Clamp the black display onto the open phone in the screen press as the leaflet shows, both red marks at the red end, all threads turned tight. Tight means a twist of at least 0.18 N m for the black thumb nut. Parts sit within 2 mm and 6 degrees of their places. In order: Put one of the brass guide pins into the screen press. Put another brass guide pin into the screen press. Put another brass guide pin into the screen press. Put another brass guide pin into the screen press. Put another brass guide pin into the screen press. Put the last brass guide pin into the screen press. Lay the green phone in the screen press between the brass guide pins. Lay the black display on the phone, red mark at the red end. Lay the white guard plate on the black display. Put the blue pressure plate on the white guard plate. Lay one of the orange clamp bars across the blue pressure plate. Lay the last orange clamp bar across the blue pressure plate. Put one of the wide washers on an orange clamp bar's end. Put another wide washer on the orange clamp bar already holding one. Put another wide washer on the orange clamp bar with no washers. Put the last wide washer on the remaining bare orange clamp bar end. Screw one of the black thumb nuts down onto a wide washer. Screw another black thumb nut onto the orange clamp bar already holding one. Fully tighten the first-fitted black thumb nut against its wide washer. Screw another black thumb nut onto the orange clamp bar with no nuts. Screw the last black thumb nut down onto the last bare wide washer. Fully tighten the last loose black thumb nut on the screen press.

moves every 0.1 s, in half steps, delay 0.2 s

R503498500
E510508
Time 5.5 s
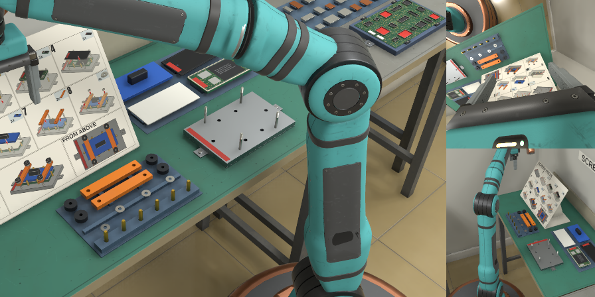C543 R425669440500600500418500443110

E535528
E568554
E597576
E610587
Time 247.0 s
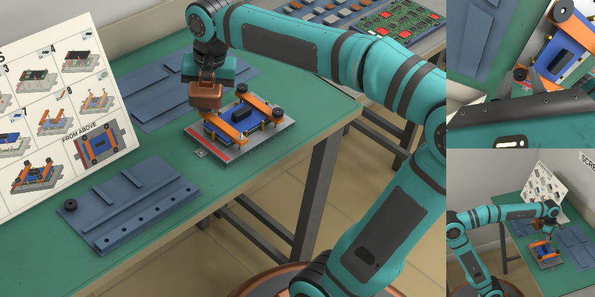C543 R505736529499600500600501502034

R502498498500496500485
hold
hold
hold
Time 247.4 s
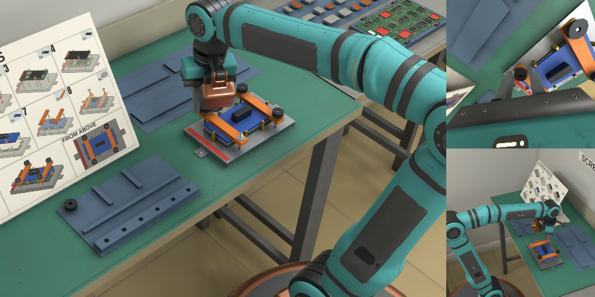C543 R505736529499600500597501523024

R502498499500508500500
R502498499500544498500
R502498499500586498500
R502498498500616500500
R502498500500628500500
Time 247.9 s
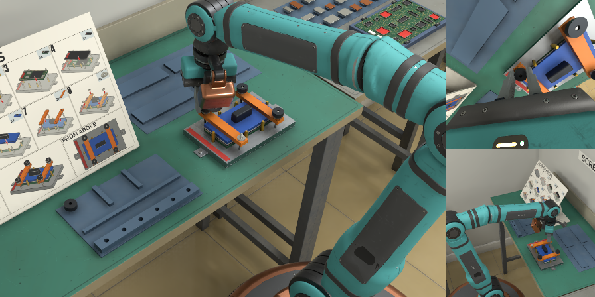C543 R505736529499600500599501517024

R502498500500632500500
R502498499500634500500
R502498499500634500500
R501498499500634500500
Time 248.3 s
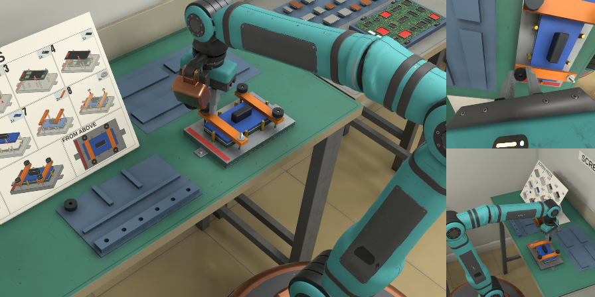C543 R505736529500600500586500449024

R503498500499634502500
R503498499499634502500
R502498499500634502500
R502498498500634500500
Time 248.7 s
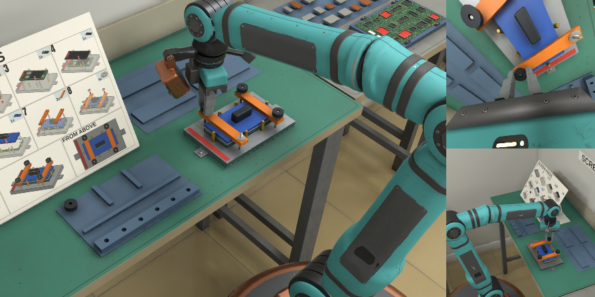C543 R505736529500600500524500403024

R502498498500634500500
R502498499500634500500
R502498499500634500500
R501498499500634500500
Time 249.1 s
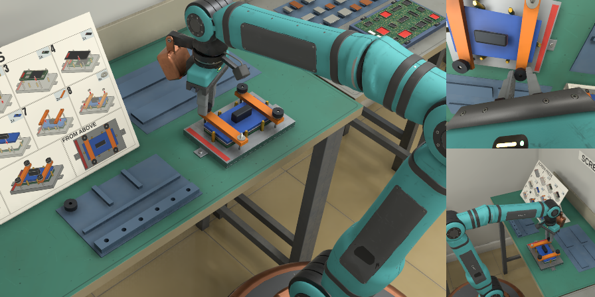C543 R505736529500600500449500414024

R501498498500634500500
R503498499500634500500
R502498499500634500500
R502498498500634500500
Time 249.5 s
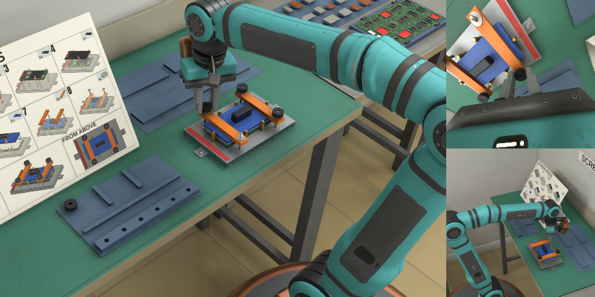C543 R505736529500600500403500476024

R502498498500634500500
R501498497500634500500
R502498499500634500500
R501498499500634500500
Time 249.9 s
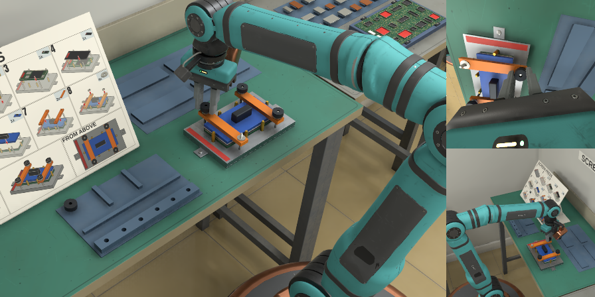C543 R505736529500600500414500552024

R501498498500634500500
R501498498500634500500
R500498498500634500500
R502498498500626500500
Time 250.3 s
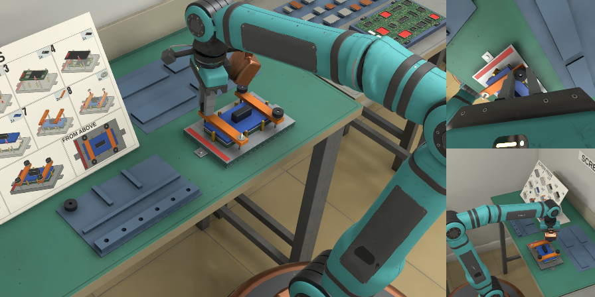C543 R505736529500600500476500597024

R502498498500590500500
R502498499500548500500
hold
hold
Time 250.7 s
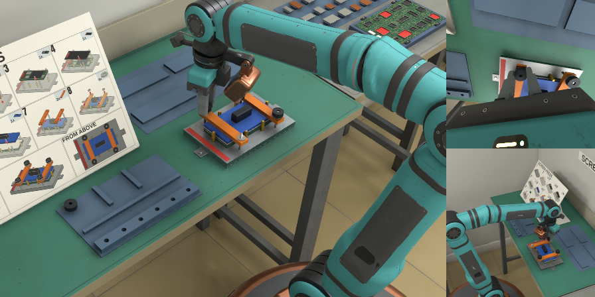C543 R505736529500600500546500589024

hold
hold
R502498499500456500510
R502498499500414500500
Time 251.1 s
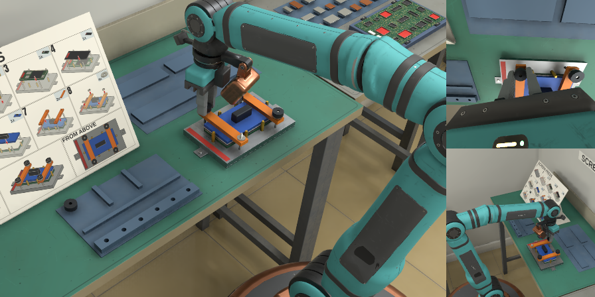C543 R505736529500600500552500585024

R502498499500380500500
R501498497500370500500
R500498498500366500500
R500498498500366500500
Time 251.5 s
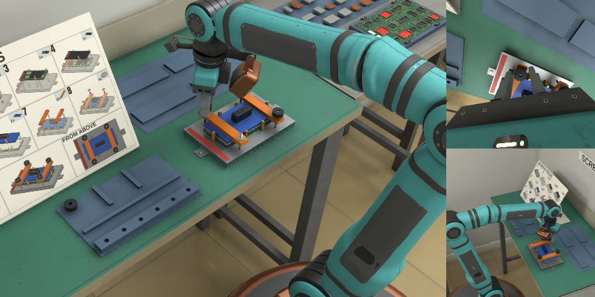C543 R505736529500600500507500600034

R500498498500366500500
R501498498502366501500
R501498498502366501500
R501498499501366501500
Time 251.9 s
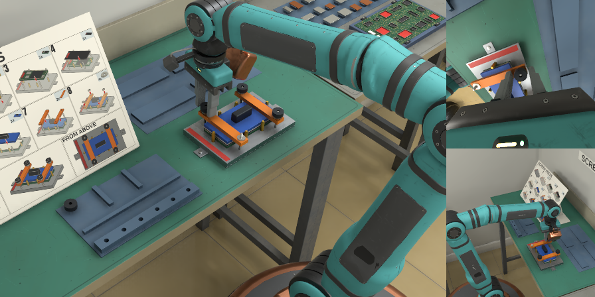C543 R505736529500600500434500575034

R502498499500366500500
R502498499500366500500
R502498500500366500500
R502498498500368500500
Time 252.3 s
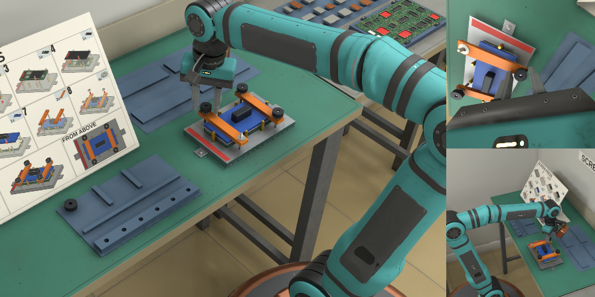C543 R505736529500600500400500506034

R500498498500368500500
R501498498500366500500
R501498498500366500500
R501498499500366500500
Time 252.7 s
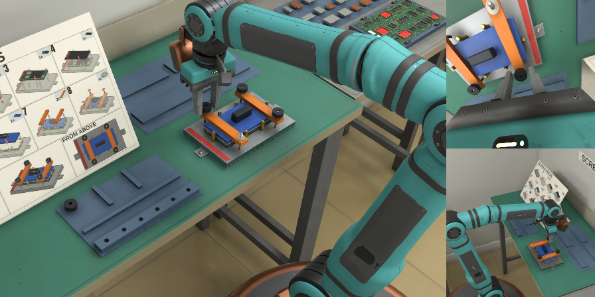C543 R505736529500600500425500434034

R502498499500366500500
R502498499500366500500
R502498500500366500500
R502498498500366500500
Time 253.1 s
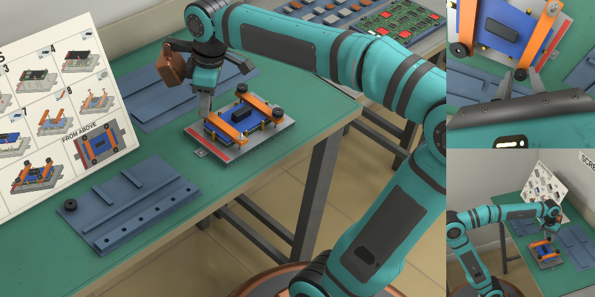C543 R505736529500600500494500400034

R500498498500366500500
R501498498500366500500
R500498500498368499500
R500498500499368499500
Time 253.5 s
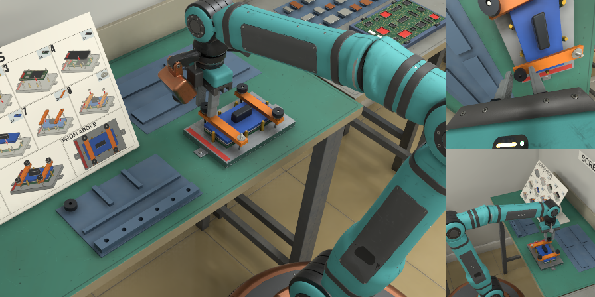C543 R505736529500600501566501425034

R500498500500366500500
R502498499500374500500
R502498498500410500500
R502498498500452500500
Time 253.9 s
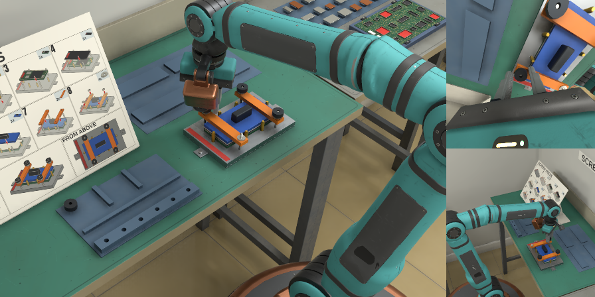C543 R505736529500600500600500493034

hold
R500498498500496500485
hold
hold
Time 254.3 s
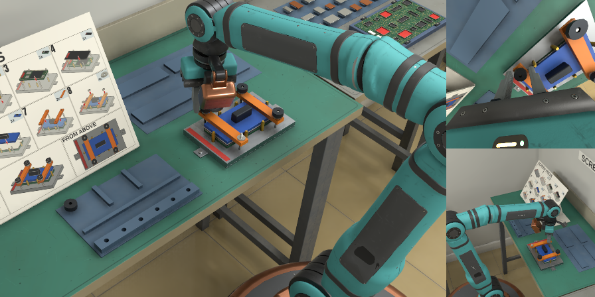C543 R505736529500600500597500523032

hold
R502498499500508500500
R502498499500544500500
R502498499500586500500
R502498498500616500500
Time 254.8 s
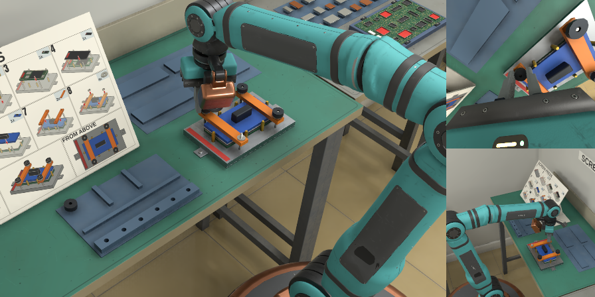C543 R505736529500600500598500521024

R502498498500628500500
R502498500500632500500
R502498499500634500500
R502498499500634500500
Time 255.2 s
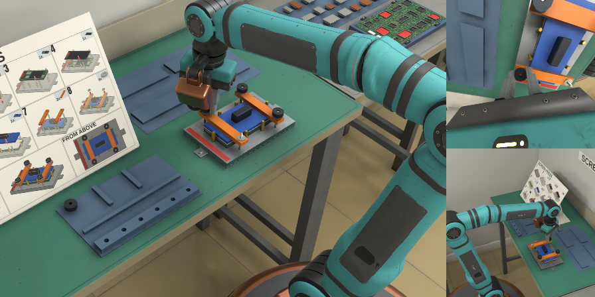C543 R505736529500600500590500457024

R501498499500634500500
R501498498499634502500
R501498498499634502500
R502498499500634502500
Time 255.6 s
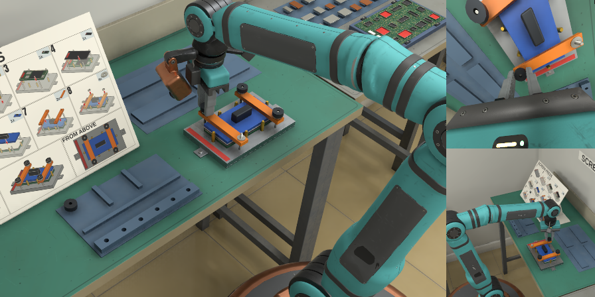C543 R505736529500600500534500406024

R502498498500634500500
R502498500500634500500
R502498499500634500500
R502498499500634500500
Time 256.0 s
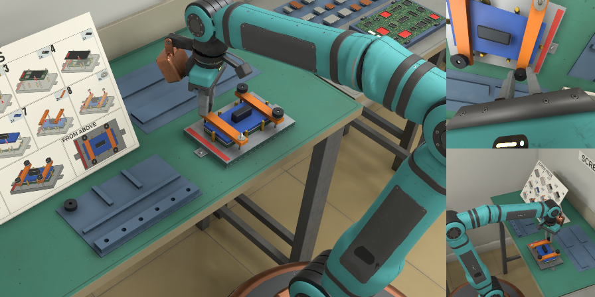C543 R505736529500600500457500410024

R501498499500634500500
R501498498500634500500
R501498498500634500500
R502498499500634500500
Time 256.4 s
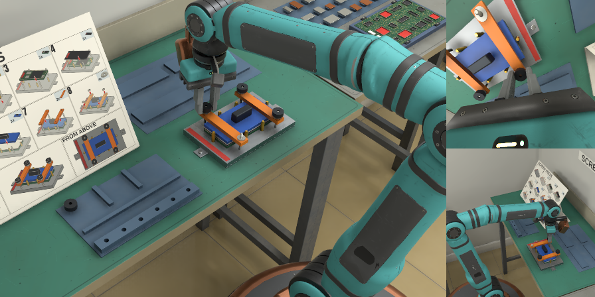C543 R505736529500600500406500467024

R502498498500634500500
R502498498500634500500
R502498499500634500500
R502498499500634500500
